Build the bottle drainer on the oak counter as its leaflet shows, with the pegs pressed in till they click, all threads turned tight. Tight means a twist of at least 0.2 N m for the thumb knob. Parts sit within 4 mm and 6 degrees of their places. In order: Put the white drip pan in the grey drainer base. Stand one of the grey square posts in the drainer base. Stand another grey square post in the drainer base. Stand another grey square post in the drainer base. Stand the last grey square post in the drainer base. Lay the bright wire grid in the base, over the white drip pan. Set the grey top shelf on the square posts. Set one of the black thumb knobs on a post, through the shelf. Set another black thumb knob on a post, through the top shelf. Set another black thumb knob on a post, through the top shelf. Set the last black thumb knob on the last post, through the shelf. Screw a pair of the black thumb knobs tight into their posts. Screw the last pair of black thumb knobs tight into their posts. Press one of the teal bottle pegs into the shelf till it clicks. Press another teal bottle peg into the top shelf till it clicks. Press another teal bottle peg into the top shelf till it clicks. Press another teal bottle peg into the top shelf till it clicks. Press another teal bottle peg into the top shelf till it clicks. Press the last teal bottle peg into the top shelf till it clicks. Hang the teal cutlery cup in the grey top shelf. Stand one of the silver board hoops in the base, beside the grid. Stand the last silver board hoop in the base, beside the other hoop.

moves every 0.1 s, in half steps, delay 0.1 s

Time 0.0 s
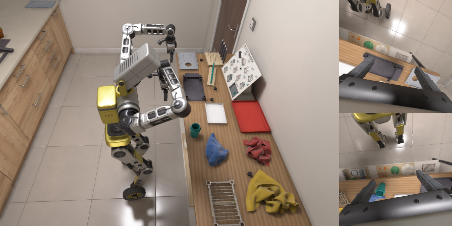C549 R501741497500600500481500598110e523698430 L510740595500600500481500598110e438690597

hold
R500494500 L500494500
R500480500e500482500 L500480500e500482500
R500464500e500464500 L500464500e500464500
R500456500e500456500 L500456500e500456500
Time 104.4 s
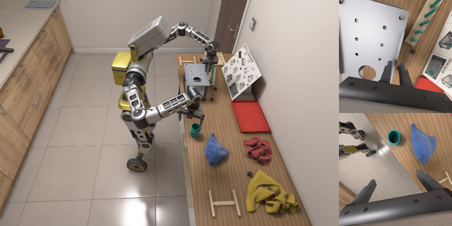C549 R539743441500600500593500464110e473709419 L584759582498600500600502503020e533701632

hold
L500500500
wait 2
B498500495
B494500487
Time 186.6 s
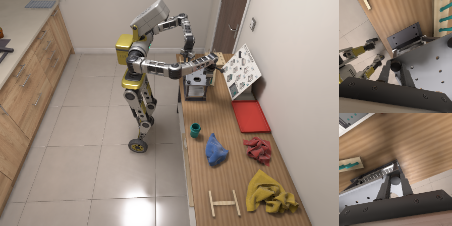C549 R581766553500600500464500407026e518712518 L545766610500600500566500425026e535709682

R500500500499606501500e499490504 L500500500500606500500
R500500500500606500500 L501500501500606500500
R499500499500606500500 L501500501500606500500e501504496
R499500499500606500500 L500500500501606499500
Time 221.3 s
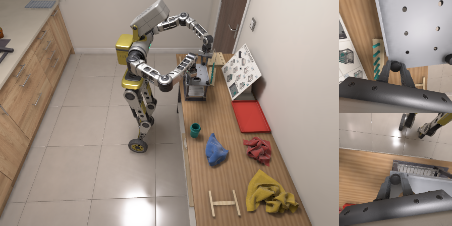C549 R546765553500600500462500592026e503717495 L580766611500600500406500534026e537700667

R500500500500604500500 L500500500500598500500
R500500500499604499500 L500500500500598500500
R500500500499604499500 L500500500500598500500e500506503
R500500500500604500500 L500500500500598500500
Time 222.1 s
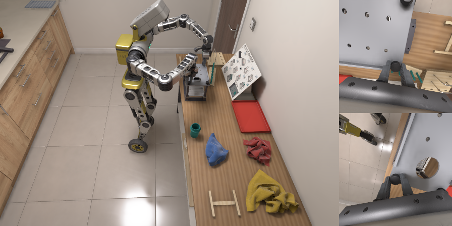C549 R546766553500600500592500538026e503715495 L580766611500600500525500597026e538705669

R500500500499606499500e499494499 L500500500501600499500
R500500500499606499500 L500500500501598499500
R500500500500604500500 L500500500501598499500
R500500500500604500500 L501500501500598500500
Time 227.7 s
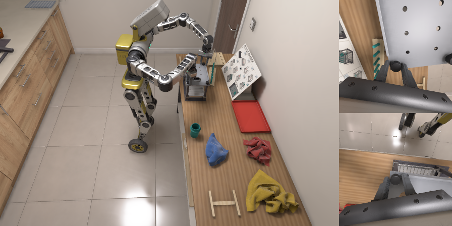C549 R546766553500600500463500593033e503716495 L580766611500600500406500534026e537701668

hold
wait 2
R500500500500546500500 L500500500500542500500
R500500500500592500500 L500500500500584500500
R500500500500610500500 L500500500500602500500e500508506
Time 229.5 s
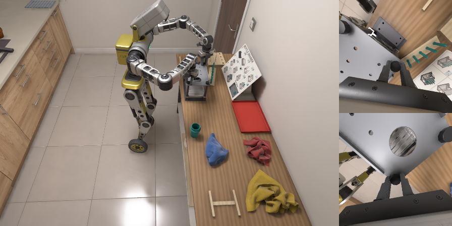C549 R546766553500600500581500441026e503714495 L580766611499600500593501538026e538707669

R500500500499610499500 L500500500500604500500e500502500
R501500499499610499500 L501500501500604500500
R501500499499610499500 L501500501499604499500
R501500499499610499500e499492499 L501500501500602500500
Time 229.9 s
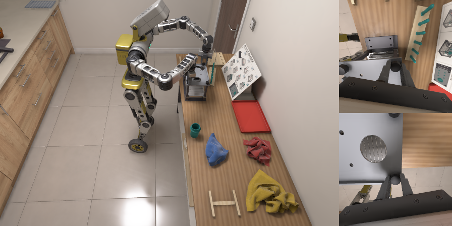C549 R546766553500600500503500400026e503714495 L580766611500600500589500454026e538709670

R501500499499612499500 L501500501500602500500
R500500500500612500500 L501500501500604500500
R500500500500612500500 L501500501500606500500e500504500
R500500500500612500500e500488503 L500500500500606500500
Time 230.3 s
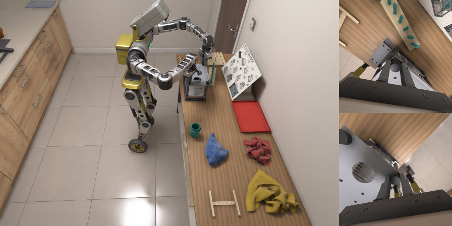C549 R546766553500600500437500422026e503713495 L580766611500600500542500409027e539710670

R500500500500606500500 L499500499500598500500
R500500500500568500500 L500500500500562500500
R500500500500526500500 L500500500500524500500
hold
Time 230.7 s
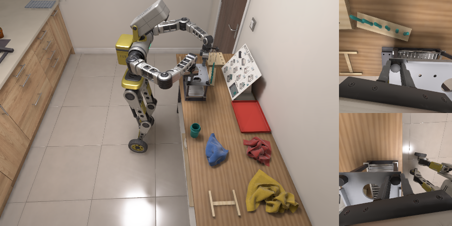C549 R546766552500600500402500480026e502711495 L580766611500600500480500402026e539711670

L499500501500504500500
hold
R500500500500506500500 L499500501500506500500
R500500500500528500500 L499500501500528500500
R500500500500550500500 L499500501500552500500e500496500
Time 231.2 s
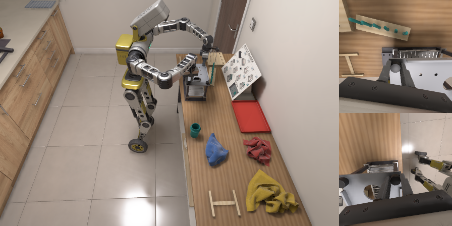C549 R546766552500600500402500483026e502711495 L580766611500600500478500403026e539711670

R500500500500562500500 L500500500500564500500
R500500500500562500510 L500500500500562500510
R501500501500540500507 L500500500500540500507
hold
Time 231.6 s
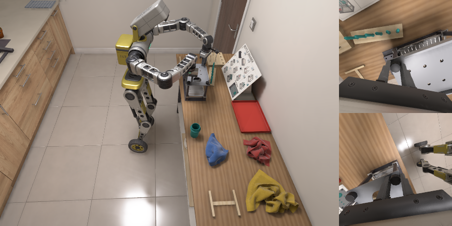C549 R546766552500600500403500526036e502711495 L580766611500600500438500422036e539711670

hold
hold
hold
R500480500 L500480500
R500460500 L500460500
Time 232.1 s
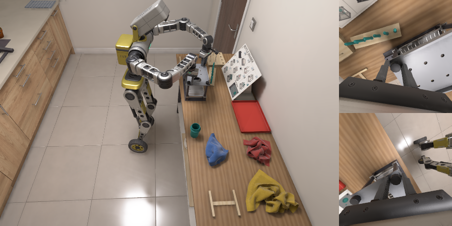C549 R546766553500600500404500528033e503711495 L580766611500600500436500423034e539711670

R499454501 L500452500
R500460500 L500458500
R500474500 L500474500
hold
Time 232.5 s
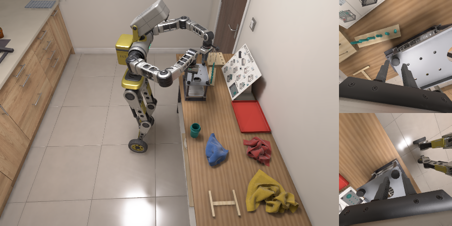C549 R546757553500600500404500528033e502707496 L580757611500600500436500423034e538708669

hold
hold
B500500496
B500500483
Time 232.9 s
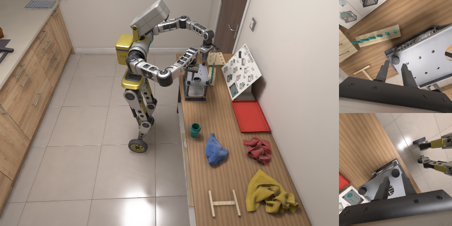C549 R546756552500600500404500529033e502707496 L580756610500600500436500424034e539707669

B500500465
R499500496 L499500496 B500500449
B500500439
L500500497500502500500 B500500436
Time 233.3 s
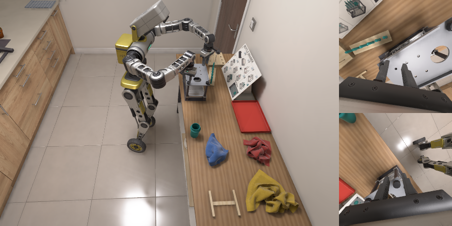C549 R538756539500600500409500541033e486707489 L580756591500600500426500433034e547707655

R500500500 B500500440
B500500449
B500500463
L500500503 B500500481
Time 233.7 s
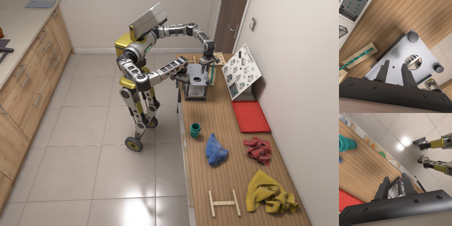C549 R527756526500600500416500554033e471707484 L576756572500600500416500445034e552707642

L501500504
R503500503 L501500504500498500500e499492504
hold
hold
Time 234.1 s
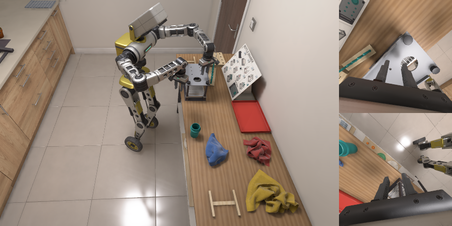C549 R526756525500600500417500556033e467707484 L576756570500600500416500446034e554707638

hold
hold
L513492515500486500493
L527488532500468500500
L542500552500448500500
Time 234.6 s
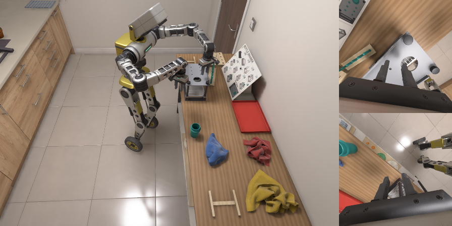C549 R526756525500600500417500556033e467707484 L577756571500600500418500443026e554706639

L552518564500436500500
L558530570500430500500
L559538571500430500500e501512545
L558550570500432500500
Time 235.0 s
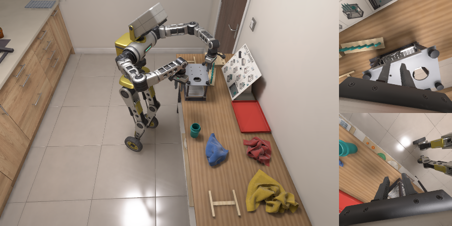C549 R526756525500600500417500556033e467707484 L589759586500600500456500410027e555709650

L553562566500436500500
L543578553500448500500
L530584538500462500500
L516574521501478499500
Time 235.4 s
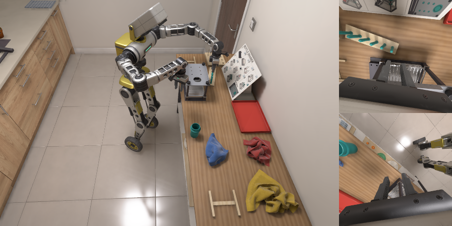C549 R526756525500600500417500556033e467707484 L598771597499600500495500400027e555714655

L507554510501490499500
L503528503
L500510500
hold
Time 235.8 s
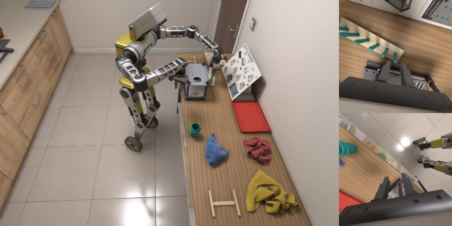C549 R526756525500600500417500556033e467707484 L601783600500600500505500400027e555720655

hold
L500520500e501500499
L500544500
L501560501
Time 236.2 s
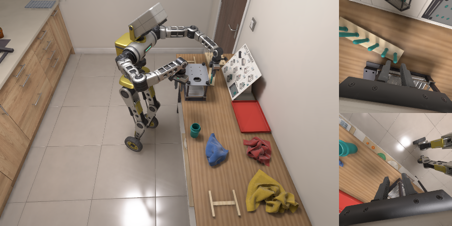C549 R526756525500600500417500556033e467707484 L601785600500600500505500400027e555720655

L500566500
L500558500
L499544499
L500534500
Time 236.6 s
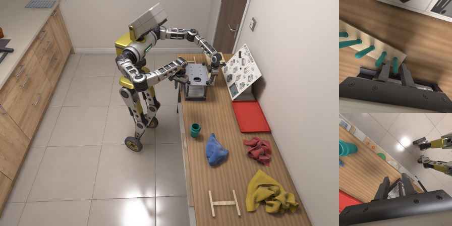C549 R526756525500600500417500556033e467707484 L601799600500600500505500400027e555727653

L500530500
L500518500
hold
hold
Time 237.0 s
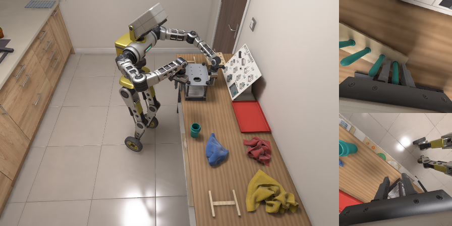C549 R526756525500600500417500556033e467707484 L601804600500600500505500400027e555729652

L500498500500500500473
hold
hold
hold
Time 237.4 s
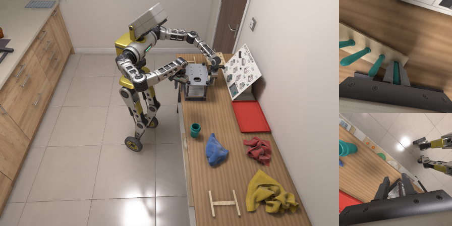C549 R526756525500600500417500556033e467707484 L601804600500600500505500400011e555729652

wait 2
L500478500
L500454500
L500426500e503460511
L499410499e500450514
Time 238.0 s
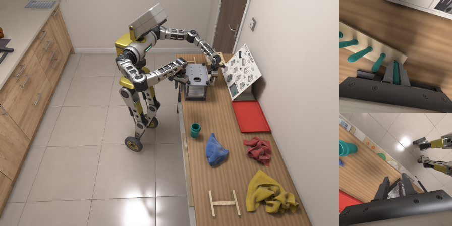C549 R526756525500600500417500556033e467707484 L601799600500600500505500400011e555727653

L493398496e499448513
L486394495
L480394492
L470396488
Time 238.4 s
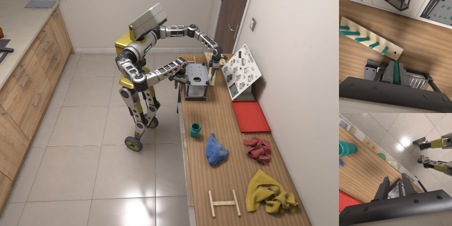C549 R526756525500600500417500556033e467707484 L599778600500600500505500400011e555716656

L454406481499502501500
L440418473e493458507
L423446467e494466503
L410474461e497480497
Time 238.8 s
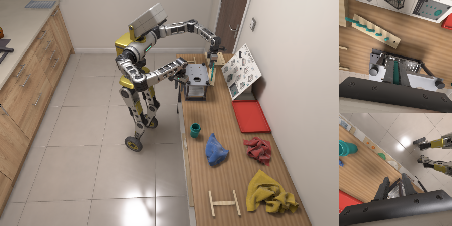C549 R526756525500600500417500556033e467707484 L590758596500600499504499400011e554707658

L402502458501502501500e499492496
L402514458
L406520459
L414520462
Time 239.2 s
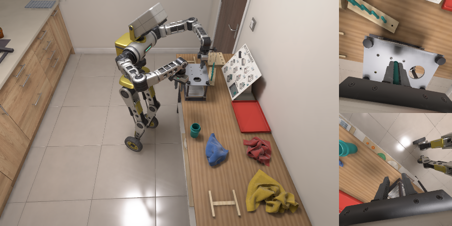C549 R526756525500600500417500556033e467707484 L567757586500600500503500400011e553705656

L433516471
L454510481
L479506490
hold
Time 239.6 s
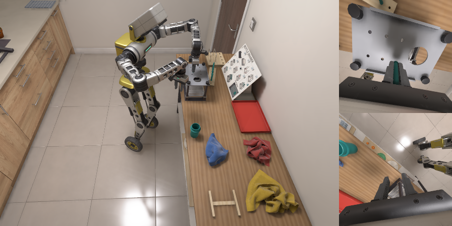C549 R526756525500600500417500556033e467707484 L555759581500600500503500400011e554705653

L500500500
hold
L500500500
L500506500
L500510497
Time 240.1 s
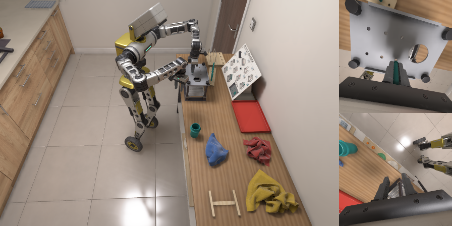C549 R526756525500600500417500556033e467707484 L554760580500600500503500400011e554705653

L500512497
L500512500
L500512500499502499500
L500510500
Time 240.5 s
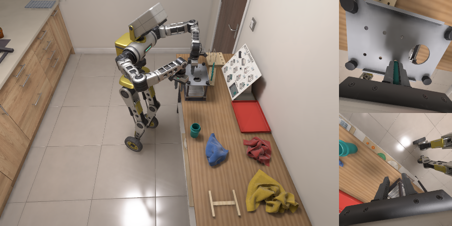C549 R526756525500600500417500556033e467707484 L554762580500600500503500400011e554707652

L500506500500500500500
hold
hold
L500508500
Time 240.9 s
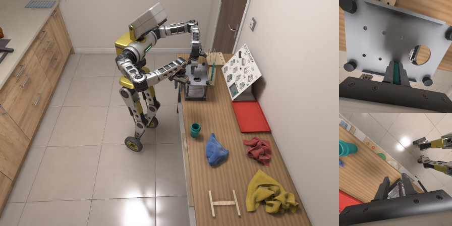C549 R526756525500600500417500556033e467707484 L554763580500600500503500400011e554707652

L500514500
L500520500e500502500
L500522500
L500514500
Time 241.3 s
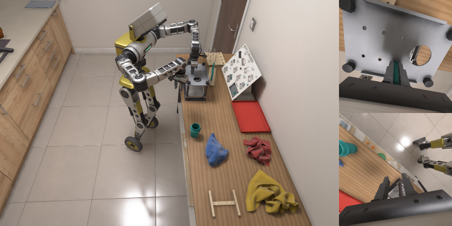C549 R526756525500600500417500556033e467707484 L554765580500600500503500400011e554707653

L500500500500500500512
hold
hold
hold
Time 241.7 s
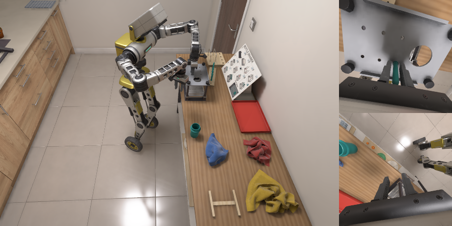C549 R526756525500600500417500556033e467707484 L554765580500600500503500400023e554707653

L500498500
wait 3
L500478500
L500456500
L500438500
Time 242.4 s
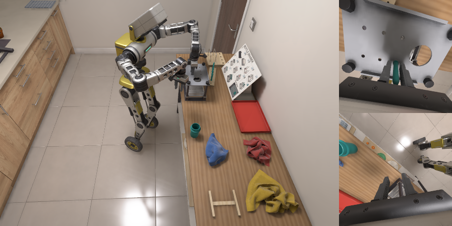C549 R526756525500600500417500556033e467707484 L554763580500600500503500400023e554706653

L500432500
L507434504500498500500
L517446511501494501500e493472504
L541472526501486501500
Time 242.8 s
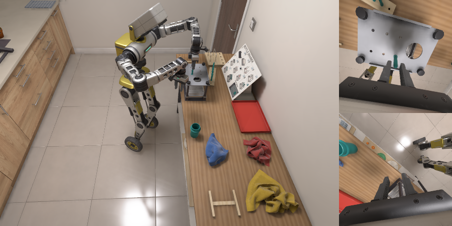C549 R526756525500600500417500556033e467707484 L555749581500600499504499400023e553701653

L566498538500480500504
L580520550500476500500
L586532552500474500500
L586542552500472500500
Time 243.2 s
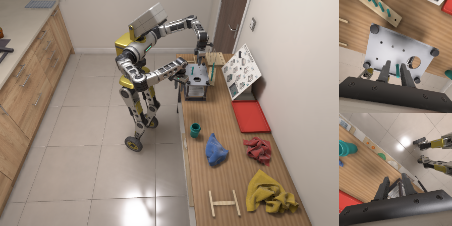C549 R526756525500600500417500556033e467707484 L567747588500600500517500401027e552701658

L584546551500472500500e499520524
L580550550501474499500e499518518
L579554548501476499500e500526514
L573562545501476499500e503528506
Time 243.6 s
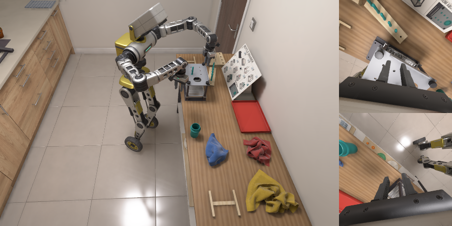C549 R526756525500600500417500556033e467707484 L585757599499600500536500407027e553706663

L569570541499478499500
L554580533499482499500
L541582526501486499500
L524570515
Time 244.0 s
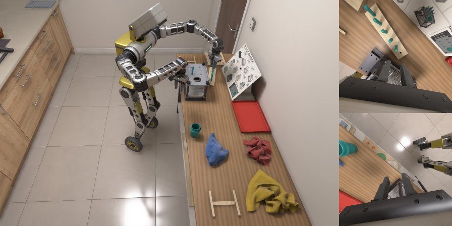C549 R526756525500600500417500556033e467707484 L600772608499600499551500414027e553713664

L511552505
L503528500499498499500
hold
hold
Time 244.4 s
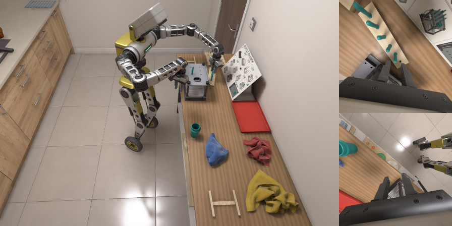C549 R526756525500600500417500556033e467707484 L603784610500600500554500416027e554719662

hold
L500520500
L499544501
L499562501e501520493
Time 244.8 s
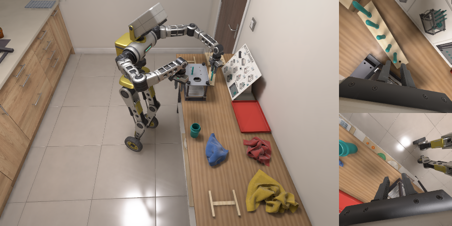C549 R526756525500600500417500556033e467707484 L603785610500600500554500416027e554720662

L501566501
L500556500
L500544500
L500534500
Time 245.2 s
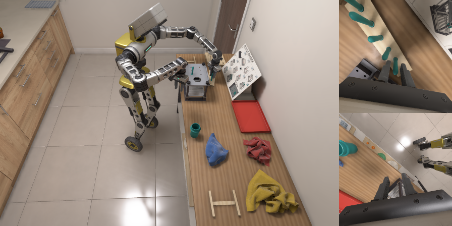C549 R526756525500600500417500556033e467707484 L603799610500600500554500416027e554726660

L500530500
L500518500
hold
hold
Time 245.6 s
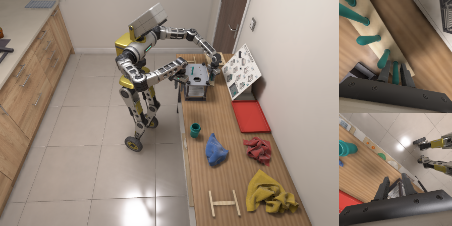C549 R526756525500600500417500556033e467707484 L603804610500600500554500416027e554728659

L499500499500500500473
hold
L500500500
hold
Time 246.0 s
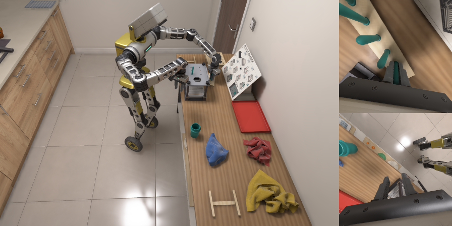C549 R526756525500600500417500556033e467707484 L603804610500600500554500416011e554728659

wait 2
L500478500
L500452500
L499424499
L496406499e500454514
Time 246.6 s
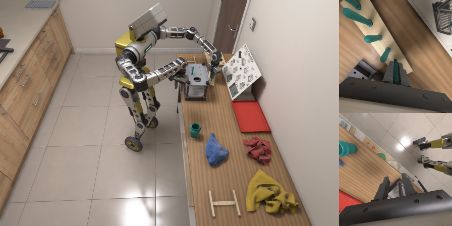C549 R526756525500600500417500556033e467707484 L603797610500600500554500416011e554726660

L491396497e497448514
L487394496e496450513
L477394492e495454511
L469394486e494456509
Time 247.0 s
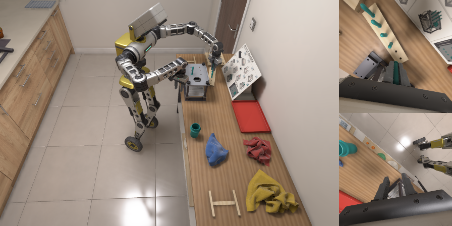C549 R526756525500600500417500556033e467707484 L601775609501600499554499416011e554716664

L453406482501502501500e492460511
L435422476e490462513
L417450468
L405478463500502500500
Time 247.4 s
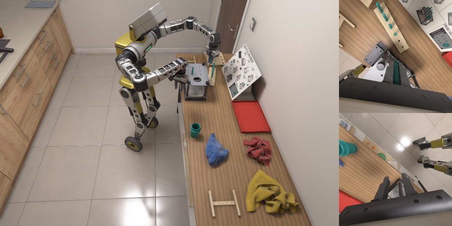C549 R526756525500600500417500556033e467707484 L589756605501600500554500416011e552707666

L400502462
L400514462499502501500
L403522462500502503500
L412522465500502503500e504496482
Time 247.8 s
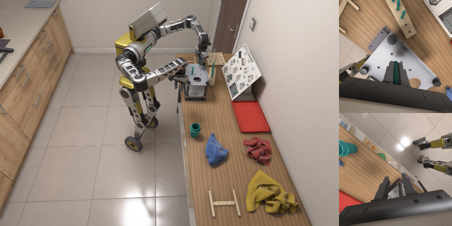C549 R526756525500600500417500556033e467707484 L565757596501600500552500415011e552705667

L430516472
L452510481
L476506491
hold
